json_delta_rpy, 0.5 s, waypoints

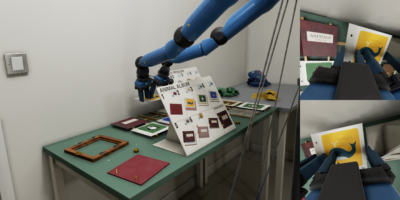R 705 -1 139, 36 4 -93, -7 -99 -8, 94. L 712 107 139, 24 -26 -94, -7 -97 25, 35. Base. Camera -267 1137 433, 66 -72 -21, -75 -66 -5

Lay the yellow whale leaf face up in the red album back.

{"right": {"position": {"x": 0.2, "y": 3.8, "z": 0.0}, "rotation": {"roll": 0.5, "pitch": -0.1, "yaw": 0.0}}, "left": {"position": {"x": -0.3, "y": -3.8, "z": -0.5}, "rotation": {"roll": -0.6, "pitch": 0.1, "yaw": -0.1}, "grip": 0.35}, "base": {"forward": 0.0, "left": -0.1, "turn_left": 0.0}}
